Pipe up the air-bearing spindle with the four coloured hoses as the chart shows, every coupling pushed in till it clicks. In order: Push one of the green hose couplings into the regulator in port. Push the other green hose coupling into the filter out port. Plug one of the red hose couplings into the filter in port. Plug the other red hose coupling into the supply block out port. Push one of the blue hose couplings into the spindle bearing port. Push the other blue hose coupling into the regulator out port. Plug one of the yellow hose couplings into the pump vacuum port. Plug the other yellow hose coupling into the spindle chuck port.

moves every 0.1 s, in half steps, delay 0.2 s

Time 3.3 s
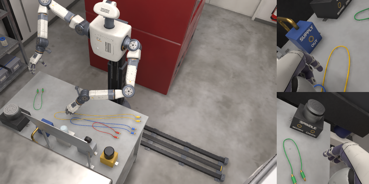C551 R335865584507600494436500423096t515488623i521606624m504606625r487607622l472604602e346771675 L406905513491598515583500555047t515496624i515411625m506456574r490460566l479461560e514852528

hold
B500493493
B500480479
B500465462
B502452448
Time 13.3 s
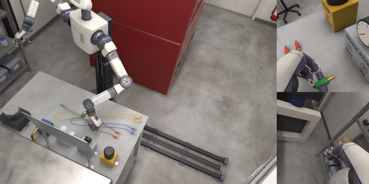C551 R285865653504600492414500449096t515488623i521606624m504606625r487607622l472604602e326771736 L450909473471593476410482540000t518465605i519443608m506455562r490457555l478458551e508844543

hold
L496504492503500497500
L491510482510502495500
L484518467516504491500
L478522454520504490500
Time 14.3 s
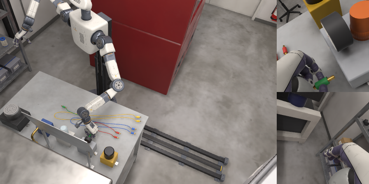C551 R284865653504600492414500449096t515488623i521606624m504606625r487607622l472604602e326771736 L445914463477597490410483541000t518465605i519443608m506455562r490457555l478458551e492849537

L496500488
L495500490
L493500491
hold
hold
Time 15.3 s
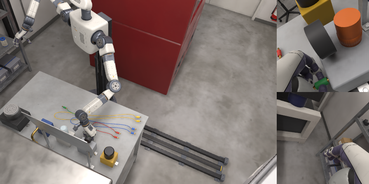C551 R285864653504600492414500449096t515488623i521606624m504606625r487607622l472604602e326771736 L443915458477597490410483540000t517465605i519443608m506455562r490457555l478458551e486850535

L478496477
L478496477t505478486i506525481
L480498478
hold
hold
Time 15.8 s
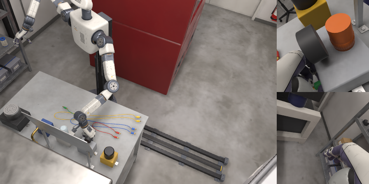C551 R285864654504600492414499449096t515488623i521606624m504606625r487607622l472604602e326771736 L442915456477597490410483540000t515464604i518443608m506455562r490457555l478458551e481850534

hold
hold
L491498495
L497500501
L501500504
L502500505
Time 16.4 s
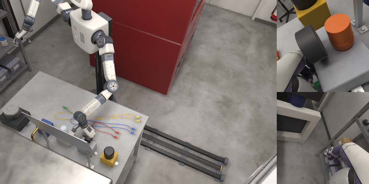C551 R285864654504600492414499449096t515488623i521606624m504606625r487607622l472604602e326771736 L442914456477597489410483540000t515464604i518443608m506455562r490457555l478458551e481850534

L502500505
hold
hold
L501502503t503482490i505520486
Lt501494497i502508496e501494496
L501500503t500501500i500499500
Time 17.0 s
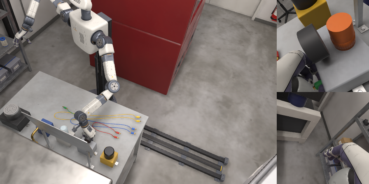C551 R285865653504600492414500449096t515488623i521606624m504606625r487607622l472604602e326771736 L442914456477597490410483541000t517464605i518443608m506455562r490457555l478458551e483850535

Lt500504501i500498500
L502498501t500505501i499496499
L501496503t500510500i499490498m500501505r500502504l500501504
L504486514i498491499m500501506r500501503l500501503
L505476534500502500500t500503501i499496500m500499507r500502507l501502505
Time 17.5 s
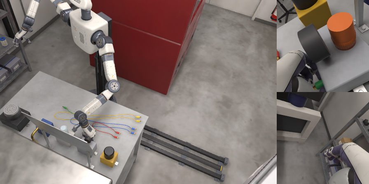C551 R285865653504600492414500449096t515488623i521606624m504606625r487607622l472604602e326771736 L442914456477597490410483541007t517469606i518439608m506455563r490457556l478458551e484849534

L504464567500508500500t501499501m500500506r500501504l500500503
L496456601501516498500m500500505l500500503
L490458619499528497500r500500502l500500503
L481466625499540496500t500499500m500500502l501500502
L473476624499550496500r500500502e567466515
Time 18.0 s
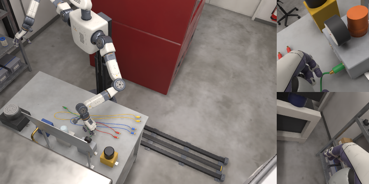C551 R285865653504600492414500449096t515488623i521606624m504606625r487607622l472604602e326771736 L442907470477597491413484547014t517474607i517433608m506456573r490460562l478460557e494847537

L467480618499554496500r500500502l501500501e552466510
L463486610498558495500r500500502e538470507
L460488602497560497500l500501501e528478506
L455492597497560497500e518486504
L452494587497560497500
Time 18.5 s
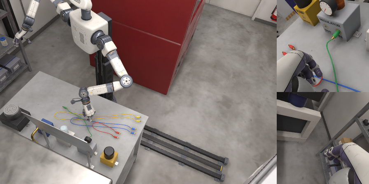C551 R285865653504600492414500449096t515488623i521606624m504606625r487607622l472604602e326771736 L435902498479598498439489578014t517473607i517433608m506456574r490460566l479460559e508840541

L449496579495560496500
L445498572494562498500
L440500562494562500500
L436502554494562500500
L432504548494560500500
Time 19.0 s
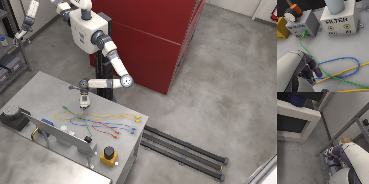C551 R285865653504600492414500449096t515488623i521606624m504606625r487607622l472604602e326771736 L423900518482598503484494599014t517473607i517433608m506456574r490460566l479461560e510840542

L427506544496560501500
L419510537495558502500
L419516531495554502500e458524492
L433520521497536503500
L454520511497518501500
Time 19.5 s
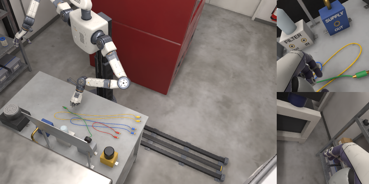C551 R285865653504600492414500449096t515488623i521606624m504606625r487607622l472604602e326771736 L405902529485599507533499595014t517473607i517433608m506456574r490460566l479461560e505844541

L477514505
hold
hold
L500500500
hold
L489506500502500501500
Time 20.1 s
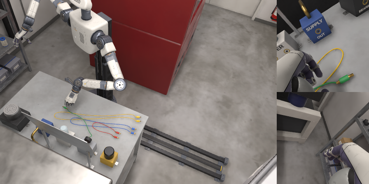C551 R285865653504600492414500449096t515488623i521606624m504606625r487607622l472604602e326771736 L397905531485599507544500590014t517473607i517433608m506456574r490460566l479461560e499849541

L472516501
L457536502
L453562500
L462574499499502502500
L477572500
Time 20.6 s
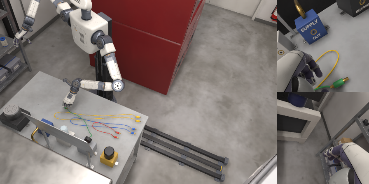C551 R285865653504600492414500449096t515488623i521606624m504606625r487607622l472604602e326771736 L392909531485599508544499590014t517473607i517433608m506456574r490460566l479461560e495853542

L489556500
L497538501
L500520500
L500508500
Le498496495
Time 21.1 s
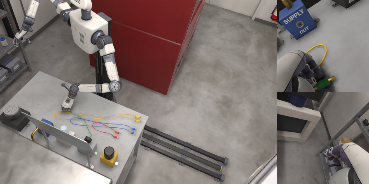C551 R285865653504600492414500449096t515488623i521606624m504606625r487607622l472604602e326771736 L388923531484598508545500589014t517473607i517433608m506456574r490460566l479461560e489860546

hold
hold
hold
Lt500495500i501505500
hold
Li501505500
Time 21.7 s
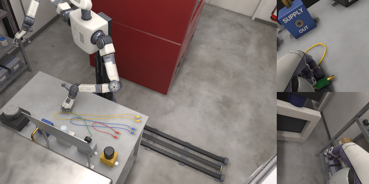C551 R285865653504600492414500449096t515488623i521606624m504606625r487607622l472604602e326771736 L387924531484598508545500589013t517473607i517433608m506456574r490460566l479461560e489860546

Li500505500
Lt500499500i500505500
Lt500499500i500505500
Lt500497500i500501500
Lt501492496i502509495m500500499r500500499l500500499
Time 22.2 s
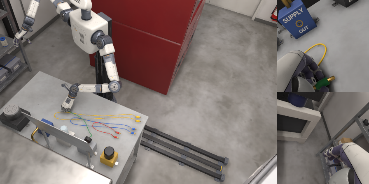C551 R285865653504600492414500449096t515488623i521606624m504606625r487607622l472604602e326771736 L387924531484598508545500589004t517468607i518441608m506456574r490460566l479461560e489860546

Lt502482489i504517488m500500497r500500497l501500497
Lt504476483i506523481
Lt503477485i505522483m500500497r500500497l501499497
Lt503477485i505524483m500500497r500500497l501500498
Lt503478486m500500497l500500498
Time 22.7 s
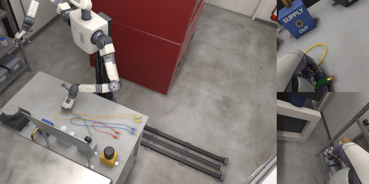C551 R285865653504600492414500449096t515488623i521606624m504606625r487607622l472604602e326771736 L387924531484598508545500589000t518464604i519443607m507456571r490460563l479461557e489860546

Lm500500497r500500497l500500498
hold
Lm500500497r500499497l500499498
L503490499
L506472494t504478485m500500497l500499498
L519452481502488501500i505524481r499499498
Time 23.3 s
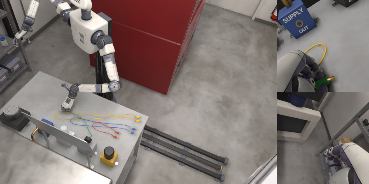C551 R285865653504600492414500449096t515488623i521606624m504606625r487607622l472604602e326771736 L387924531484598508545500589000t517464605i519442608m507456567r491460559l479460553e489860546

L536442464506468502500
L549446456508452503500m500499499r499499499l500499499
L553456451509442503500
L550470454509438505500e512496502
L546480453509434505500
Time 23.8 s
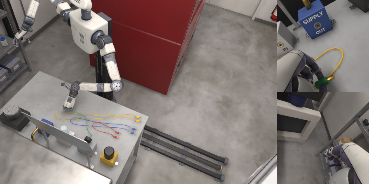C551 R285865653504600492414500449096t515488623i521606624m504606625r487607622l472604602e326771736 L393914525481598507529498596000t518464605i519443608m507456563r490458556l478459551e493856544

L544484454506436506500
L543488456506436506500
L545490457504436508500
L544492454504436508500e493512508
L544494454504436508500e491512507
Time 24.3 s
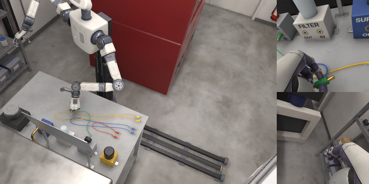C551 R284865653504600492414500449096t515488623i521606624m504606625r487607622l472604602e326771736 L404908514473596502478492597000t518464605i519443608m507455563r490458556l478458551e495857546

L541496451502436507500e487514508
L541498451501436509500e484516509
L540500446501436509500
L540502440499438508500
L539506431499442508500
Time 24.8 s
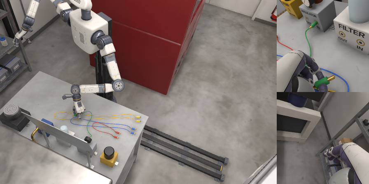C551 R285865653504600492414500449096t515488623i521606624m504606625r487607622l472604602e326771736 L415907503469594489433486573000t518464605i519443608m507455563r490458556l478458551e493860548

L530512432498456506500
L516514442
L503510461498492499500
hold
hold
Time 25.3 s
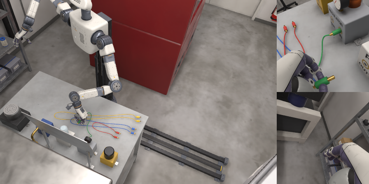C551 R285865653504600492414500449096t515488623i521606624m504606625r487607622l472604602e326771736 L423908488470592476411482541000t518464605i519443608m507455563r490458556l478458551e487863549

hold
L498504495505500498500
L493510485510500495500
L485518471520500492500t503478487r500499500
L478522460523498489500
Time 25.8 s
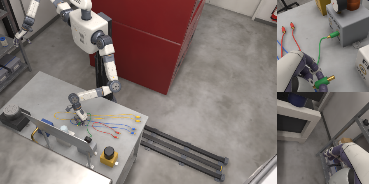C551 R285865653504600492414500449096t515488623i521606624m504606625r487607622l472604602e326771736 L423909485471593476410482540000t518464605i519443608m507455563r490458556l478458551e485863548

L474520453520498490500
L473516450515500493500e432480470
L479510458e453482477
L487506472e471486486
L493502485
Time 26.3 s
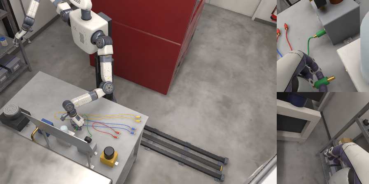C551 R284865653504600492414500449096t515488623i521606624m504606625r487607622l472604602e326771736 L418914477478597491409482536000t517464605i519443608m507455563r490457556l478458551e471860542

L496500488
L495498490
L493500489
L491500488
L488498485
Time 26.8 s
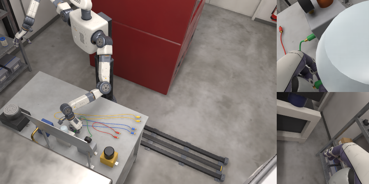C551 R285865653504600492414500449096t515488623i521606624m504606625r487607622l472604602e326771736 L416914472478597492409482537000t517464605i519443608m507455563r490457556l478458551e466858539

L483496481
L479496476
L479498476
L479496476
Lt506478485i506524482
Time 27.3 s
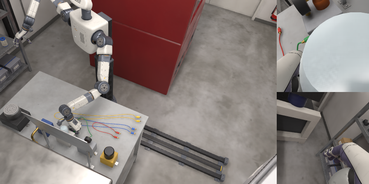C551 R285864654504600492414500449096t515488623i521606624m504606625r487607622l472604602e326771736 L415915469479597492408483536000t516464605i518442608m507455563r490457556l478458551e462857538

hold
hold
hold
L491498495
L497500501
L501500504
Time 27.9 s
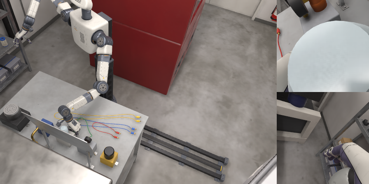C551 R285864654504600492414499449096t515488623i521606624m504606625r487607622l472604602e326771736 L414914468479597492408483536000t514463604i518442608m507455563r490457556l478458551e460856538

L502500505
L502500505
hold
hold
hold
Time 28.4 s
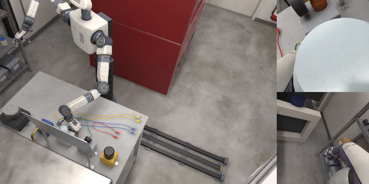C551 R284865653504600492414500449096t515488623i521606624m504606625r487607622l472604602e326771736 L414914468478597491409483537000t517463605i518442608m507455563r490457556l478458551e463857538

Ri499500500m500493500r500499500
Ri497500500m500467494r500480501l501492504
Ri495500500m501445473r501448487l503463506
Ri495500500m502450457r502438457l507439486
Rm502474461r502460447l506448460
Rm501492479l504475456
Rr501499488l500497475
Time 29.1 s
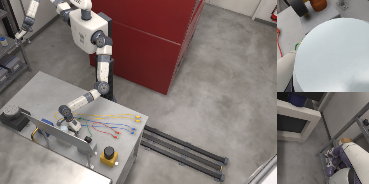C551 R285865653504600492414500449075t515488623i516605624m505551599r488553606l475564607e326771736 L414914468478597492409483537000t517464605i518442608m507455563r490457556l478458551e463857538

Rm500499495r500500498l501500492
Rm500500496r500500498l501500498
Rr500500498l500500498
Rr500500498l500500498
Rr500500498l500500498
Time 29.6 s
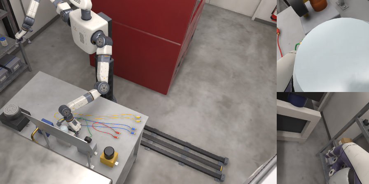C551 R284865653504600492414500449072t515488623i515605624m506543575r490540569l479539563e326771736 L414914468478597492409483537000t517464605i518442608m507455563r490457556l478458551e463857538

Rl500500498
Rt500501501i500498501 Lt503478487i505523483
R505506491t500512501i500484501 Lt501489494i502513493
R514516477 Lt500501500i500501500
R529534453498504499500t500513501i500493500 L499500502t500503500i497499500
R542554428496506499500i500498499 Lt499504501i495496499
R551566410497510497500t500499499i500498500 L498500499t499508500i497491498m500501503r500501502l500501502
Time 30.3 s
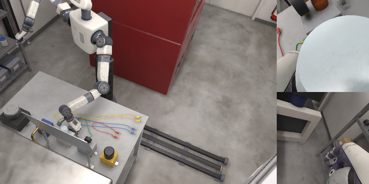C551 R286866652504600492414500449056t515496625i515591625m506543574r490540566l478539560e325774736 L415915469478597492408483536001t518465605i524442609m507455563r490457556l478458551e463857538

R554570402497510497500t500507501i501486500m500500498r500500499l501500498e476740470 L500496500t500509501i498491498m500501507r500503504l500501503
R555568405496510499500t500503500i500497500m500500499r500501500l501500500e493726447 L504490508t500504501i498494500m500502507r500502506l501502506
R555566405496508499500t500512500i500490500m500500498r500500498l500500498 L510480519i500499501m500500506r500501504l500501504
R550556420496508499500t501519498i501485498m500500497r500500497l500500497 L522464540500504500500i500501501m500500504l500500503
R537540439t500496499i500507500m500500501r500500501l500500501 L534442565501512498500m500500503r500500502l500500502
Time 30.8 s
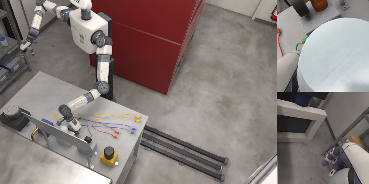C551 R297880632506599489411500455042t515506625i515582625m506543573r490540565l479539559e318819731 L414914469478597492409483537015t517474606i517432607m507457569r490460560l478460554e463857538

R523522466l500500502 L544428586501524498500e604496511
Ri499515500m500500503r500500502 L548424593499538496500r500500502
R504504499 L547430589500552494500r500500502l501500501
L544438579500558494500r500500502
L540444567500562494500
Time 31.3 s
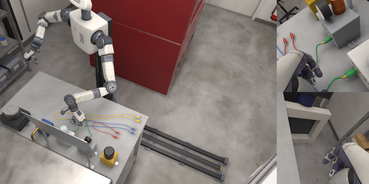C551 R305889619506599487409500458045t515506624i515588625m506543574r490540566l478539560e321841720 L422901484479597494414484549014t517473607i517432608m507457574r490460564l478460558e482857541

L537450558498562493500m500499501l500501501
L533452550498562493500t501500500e594418497
L531454545498562495500
L528454535498562495500
L525456526495564496500
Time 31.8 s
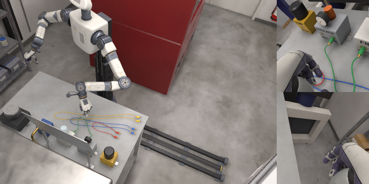C551 R305889619506599487409500458048t515504624i515590625m506543574r490540566l478539560e321841720 L431887501483599501447490584014t517473607i517432608m507456574r490460566l479461560e506845542

L519460517495556496500
L514468509496546499500e535334480
R498500499 L509474505498538499500e498304470
L505478504498534499500e472300471
L506474500496540499500e464312489
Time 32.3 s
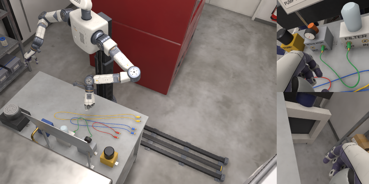C551 R305889619506599487409500458048t515504624i515590625m506543574r490540566l478539560e321841720 L437878507488599504490495599014t518473607i517432608m507456575r490460566l478461560e522814541

L510468495496550499500e466334511
L513460488494556500500e475360527
L515458482494556500500
L511464481496544501500
L508470477497530501500
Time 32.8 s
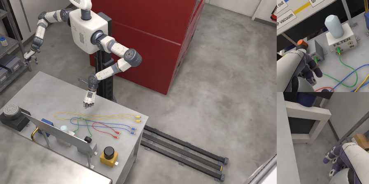C551 R305889619506599487409500458048t515504624i515590625m506543574r490540566l478539560e321841720 L439871506492600505527498596014t518473607i517432608m507456575r490460566l478461560e516773539

L502480484499516502500
L501490490
hold
hold
L500500500
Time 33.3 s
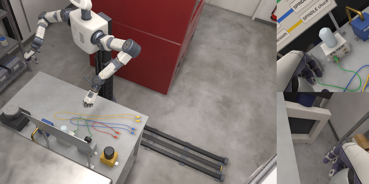C551 R305889619506599487409500458048t515504624i515590625m506543574r490540566l478539560e321841720 L441865502492600504548500588014t518473607i517432608m507456575r490460566l478461560e513760544

B499501501
B498504507
B497510517
B494517529
B491525540
